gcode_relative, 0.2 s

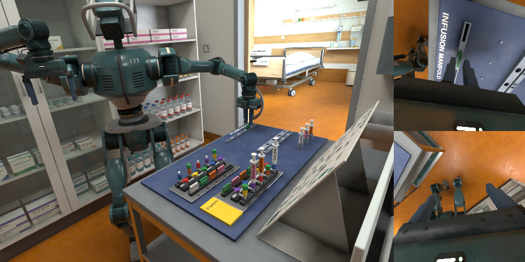R 361 -208 312, 0 0 -100, 0 -100 0, 110. L 193 565 61, 0 0 -100, 83 55 0, 17. Base. Camera 1207 87 465, -91 19 -37, 23 97 -7

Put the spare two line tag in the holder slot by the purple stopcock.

T2 G91 G1 X-0.2 Y-0.1 Z-12.3
